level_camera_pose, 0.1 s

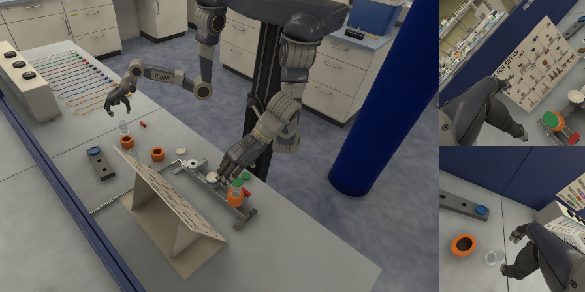R -437 767 1034, 0 100 0, -97 0 -25, 56, tips 15 11 124, 23 83 125, 6 82 125, -10 40 66, -21 39 60. L 79 602 537, 0 100 0, 88 0 48, 96, tips 15 12 123, 21 -106 124, 4 -106 125, -13 -107 122, -28 -104 102. Base. Camera 895, 3 68 73, 100 -4 0
R391692508500600500403500475056t500500500i500500500m500500500r500500500l500500500 L520651384500600500588500548096t500500500i500500500m500500500r500500500l500500500 B500500500

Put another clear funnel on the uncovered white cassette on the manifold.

R391693508500600500403500475057
